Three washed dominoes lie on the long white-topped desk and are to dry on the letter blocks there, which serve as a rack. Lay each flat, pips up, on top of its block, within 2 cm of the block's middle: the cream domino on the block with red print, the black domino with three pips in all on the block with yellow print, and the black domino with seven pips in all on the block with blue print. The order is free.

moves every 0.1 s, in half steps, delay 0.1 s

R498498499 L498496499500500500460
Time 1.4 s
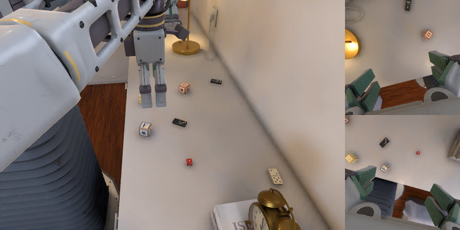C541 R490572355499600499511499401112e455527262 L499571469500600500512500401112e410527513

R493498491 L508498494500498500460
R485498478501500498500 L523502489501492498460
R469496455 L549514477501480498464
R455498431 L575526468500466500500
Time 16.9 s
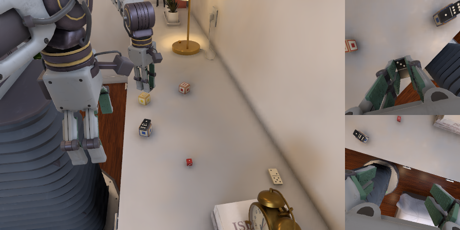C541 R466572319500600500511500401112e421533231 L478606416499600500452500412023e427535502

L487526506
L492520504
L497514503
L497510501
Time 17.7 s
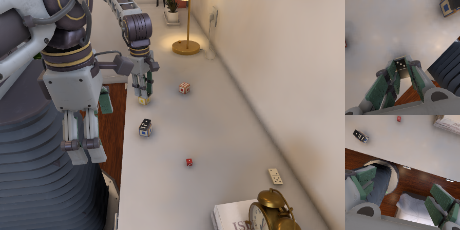C541 R466572319500600500511500401112e421533231 L475614418499600500452500412023e426538503

R497496501500500500460 L498498499501500498513
R497496501500500500460
R497496501500500500460
R498498499500500500463
hold
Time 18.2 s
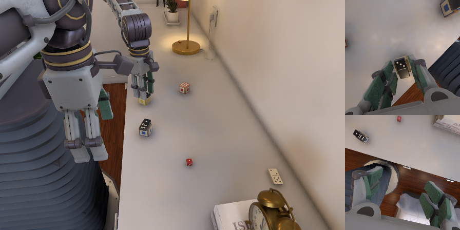C541 R466572319500600500511500401082e422533231 L475614417500600500452500412036e426538503

hold
R508498503 L497490501
R523498506 L497476501498500499500
R552502510499500497500 L493454508
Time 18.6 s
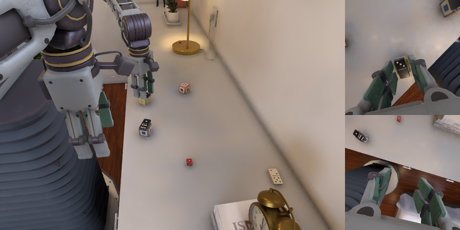C541 R467572319500600500511500401064e422533231 L475613417500600500452500412036e426538503

R583508513499502497500 L485430518
R607514515499502496500 L472416537
R621518518501504492500e562496541 L454416556e435472545
R625522519501504490500e560496545 L440424574e415478553
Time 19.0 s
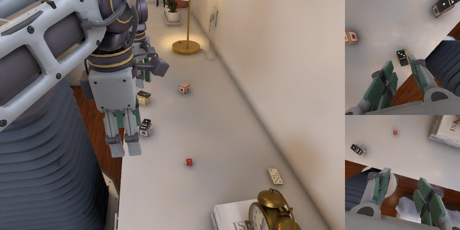C541 R483574321501600500510500401064e431533237 L473601421501600500452500412036e420534507

R627522520501504490500e561502549 L432432584
R629528519501504490500e563506556 L432446584502500501500
R634534518501504490500e562504563 L436458579
R636538517500504489500 L447472564
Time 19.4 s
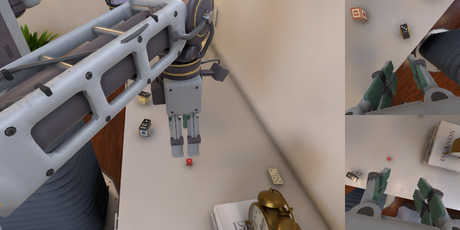C541 R510580325506600501508500400064e444533247 L460587437501600499452500412036e400532519

R636540517500504487500 L463482544
R628544516502504488500 L479488524
R619548513501504490500
R609548511500504489500e544518578
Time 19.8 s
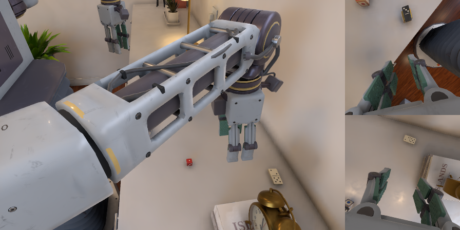C541 R538589329511599501505500400064e456536262 L452583447501600500452500412036e386534523

R598550512500504489500e538516577 L498498499
R590548511500502489500
R580554509500502489500
R571554509501502490500
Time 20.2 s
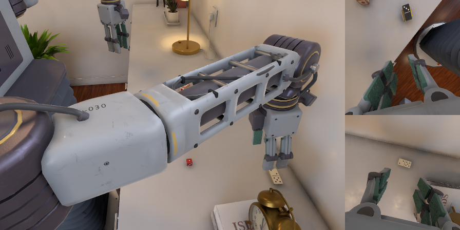C541 R560600332516599500502500400064e464540278 L452583447500600500452500412036e385534523

R553548506501502492500
R533536503
R515518501
R504504499
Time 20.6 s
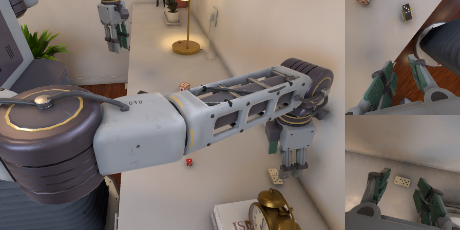C541 R572611333519598500501500400064e468546292 L452583448500600500452500412036e385534523

hold
hold
hold
hold
hold
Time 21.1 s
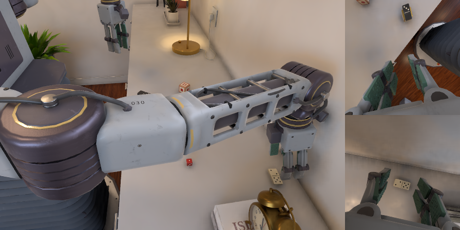C541 R573612334520598500501500400064e468546292 L452583447500600500452500412036e385534523

R497496497 L497498497
hold
R497496497
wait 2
R497506497501500498500 L499496497
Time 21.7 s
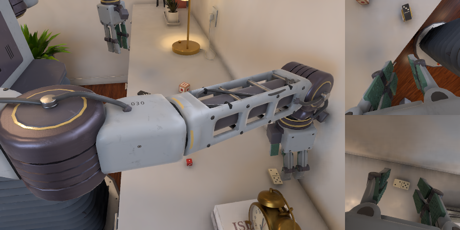C541 R573612333520598500501500400064e468546292 L451583447500600500452500412036e385534523

R498518495
R498530493
R500534494
R499530496 L498498499
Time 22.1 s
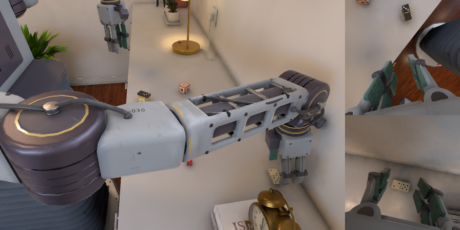C541 R573617332521598500501500400064e468548292 L452583447500600500452500412036e386534523

R499524497
R498514499
R496508499
hold
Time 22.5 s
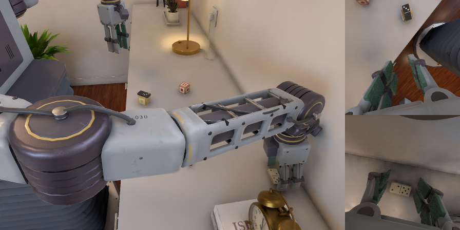C541 R573622332521598500501500400064e468551293 L452583447501600500452500412036e386534523

hold
hold
R496498499500500500477
hold
hold
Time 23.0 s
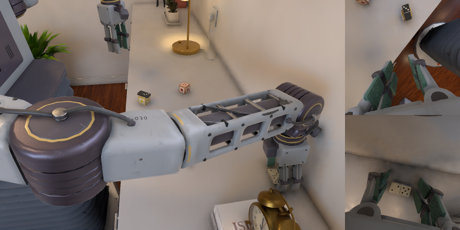C541 R573622332521598500501500400063e468551293 L452583447500600500452500412036e386534523

hold
hold
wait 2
R496496499500500500490
hold
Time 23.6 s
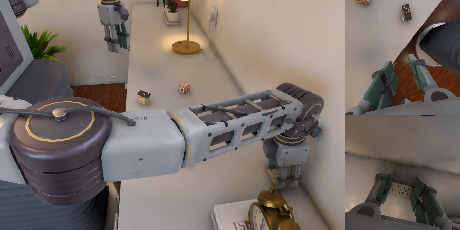C541 R573623332521598500501500400047e468551293 L452583447500600500452500412036e386534523

hold
hold
hold
R492480499
R484462503e498478487
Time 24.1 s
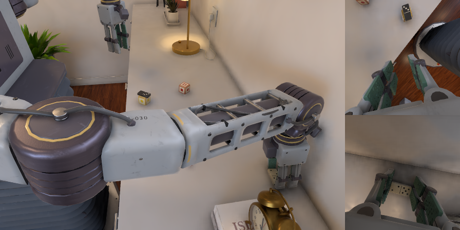C541 R573622332521598500501500400047e468551293 L452583447500600500452500412036e386534523

R469442516500494500500
R451432536500490500500
R440432561500486500500
R431440586499480502500
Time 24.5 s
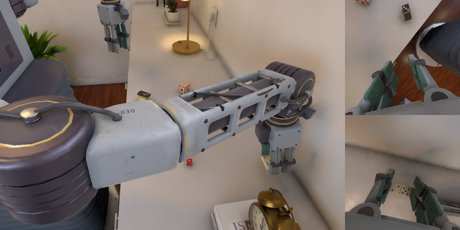C541 R566611337522598501506500400047e467545286 L451583447500600500452500412036e386534523

R430450607499474502500e505478515
R430460617499472502500e509482529
R432468620501470503500e511490540
R433476622502468501500e514496550
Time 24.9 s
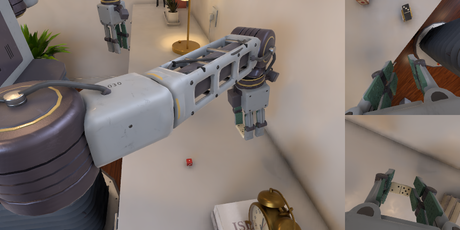C541 R552601360521598504524499403047e467540286 L452583447500600500452500412036e386534523

R437482622500466500500e514494560
R438484625500466500500e512498566
R438486625500466500500e510498572 Le503494499
R438492625502468501500e508504577
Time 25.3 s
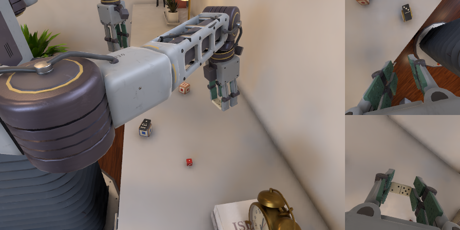C541 R539598386519598509546499411047e469539296 L452583447501600500452500412036e386533523

R441496623502468501500e504506584 Le507508498
R441496623502470501500e501502592
R442506621500472500500e495510596
R444504620501474498500e490510598
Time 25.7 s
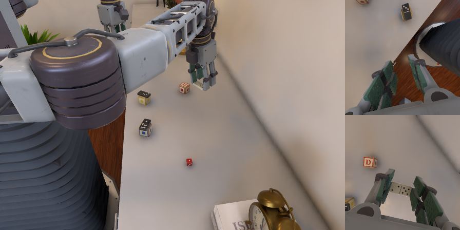C541 R526598412515598513565500424047e470539313 L451583447500600500452500412036e386534523

R451508608501480498500e486510593
R459514590503486499500e484512581
R471518562503490499500
R483518536503494499500
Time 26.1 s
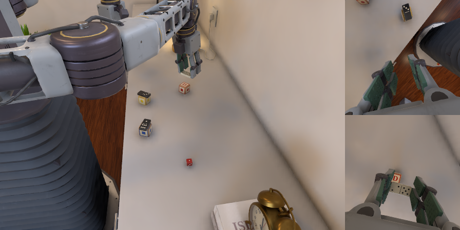C541 R517601434514598515575500434047e467540332 L451583447500600500452500412036e386533523

R491510514
R497502501500498500500
R499498497
R499498497500500500500
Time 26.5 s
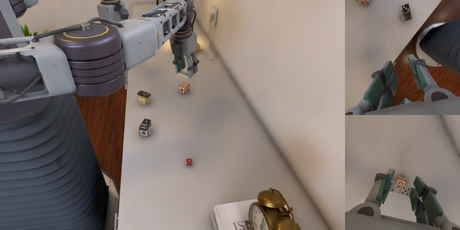C541 R516603438513598516577500436047e466542336 L452583447500600500452500412036e386534523

hold
R497504497
R499516497
R499528496
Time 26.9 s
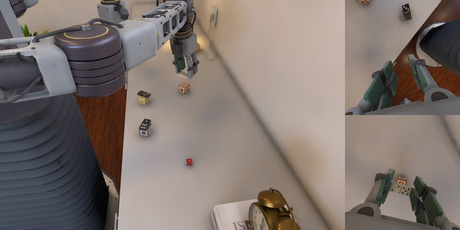C541 R516605438514598516577500436047e466543336 L451583447501600500452500412036e386534523

R499534496
R499532497
R499524497
R497516497
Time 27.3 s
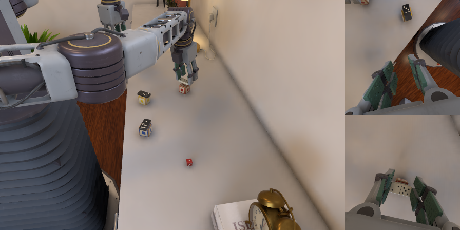C541 R516612437513598516577500436047e466546337 L452583447500600500452500412036e386534523

R497510497
R499502497
R499498497
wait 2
R499498497500500500513
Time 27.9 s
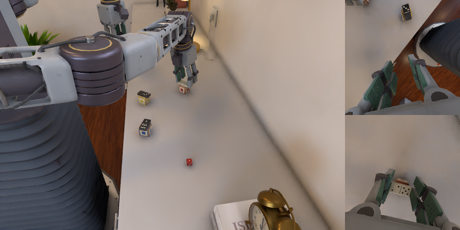C541 R516614437513598516577500436047e466548337 L451583447501600500452500412036e386534523

hold
hold
hold
R497492497
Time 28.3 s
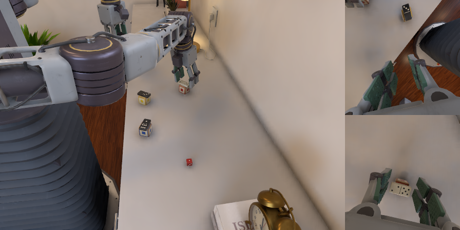C541 R516614437513598516577500436060e466548337 L452583447500600500452500412036e386534523

R497480497
R495462496
R487438493e504466495
R474418489
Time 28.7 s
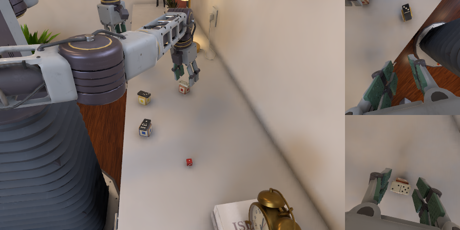C541 R516611437513598516576500436060e466546336 L452583447500600500452500412036e386534523

R458402481
R443402475
R439412474
R443430475
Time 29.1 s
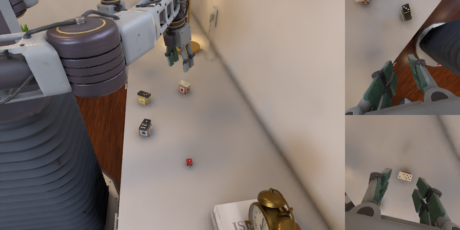C541 R508593434514598516576500436060e468537329 L451583447500600500452500412036e386534523

R457452483e501478479
R472472488e500484489
R487486493
hold
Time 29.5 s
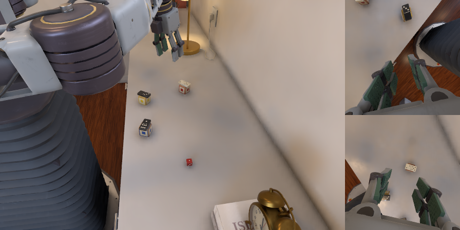C541 R499582430514598516576500436060e469531323 L452583447501600500452500412036e386533523

hold
hold
hold
hold
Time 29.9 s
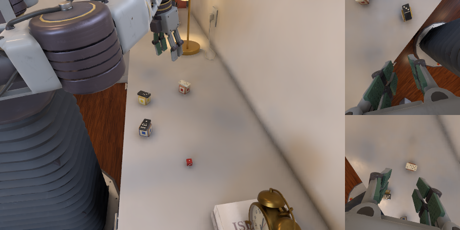C541 R499582430513598516576500436060e469531323 L452583447500600500452500412036e386533523

hold
hold
hold
hold
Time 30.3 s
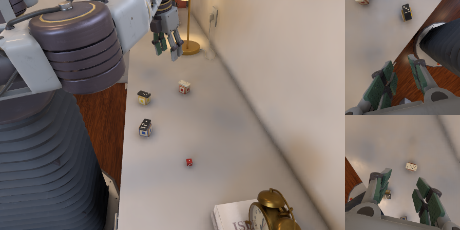C541 R499582430513598516576500436060e469531323 L452583447501600500452500412036e386533523

hold
